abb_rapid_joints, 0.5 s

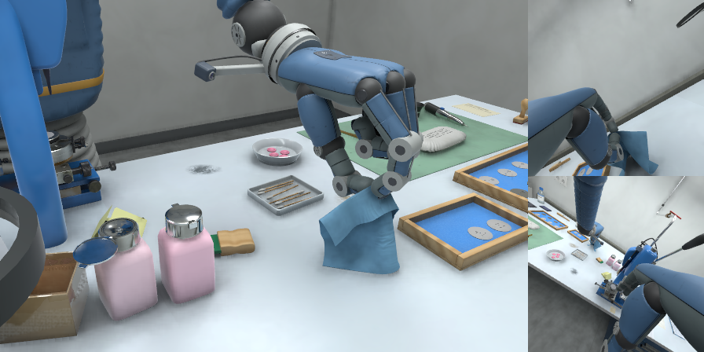R joints 152 5 55 141 81 50 -48, 416 -11 254, 0 0 -100, 100 0 0, 154, tips 26 -17 196, 37 167 199, 7 168 200, -22 168 194. L joints 106 -8 -14 70 9 30 10, 1011 308 96, 52 7 -85, -84 -11 -52, 0, tips 30 -63 175, 33 -88 178, 11 -72 101, -19 -69 90. Torso joints 277. Camera 1313 -66 346, -74 50 -44, 55 84 3
T_ROB_R: MoveAbsJ [152.3,4.5,54.8,140.8,81.1,50.4,-48.5], vmax, fine, tool0;
T_ROB_R: g_MoveTo 153.6;
T_ROB_R: Set_thumb [26.3,-17.3,196.4];
T_ROB_R: Set_index [37.1,167.0,198.5];
T_ROB_R: Set_middle [7.0,167.8,199.6];
T_ROB_R: Set_ring [-22.1,168.4,193.7];
T_ROB_L: MoveAbsJ [106.4,-8.1,-13.8,70.1,9.2,30.4,10.4], vmax, fine, tool0;
T_ROB_L: g_MoveTo 0.0;
T_ROB_L: Set_thumb [30.2,-63.3,175.3];
T_ROB_L: Set_index [33.3,-88.0,177.5];
T_ROB_L: Set_middle [11.3,-71.8,101.5];
T_ROB_L: Set_ring [-18.6,-68.9,90.4];
Set_torso [277.0];

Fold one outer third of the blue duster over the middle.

T_ROB_R: MoveAbsJ [152.3,4.6,54.8,140.8,81.3,50.4,-48.6], vmax, fine, tool0;
T_ROB_L: MoveAbsJ [103.1,-7.2,-14.7,61.8,10.4,26.2,9.3], vmax, fine, tool0;
T_ROB_L: g_MoveTo 0.2;
T_ROB_L: Set_thumb [31.2,-72.4,171.2];
T_ROB_L: Set_index [35.3,-79.9,173.1];
T_ROB_L: Set_middle [11.3,-71.8,101.7];
T_ROB_L: Set_ring [-18.5,-68.7,90.6];
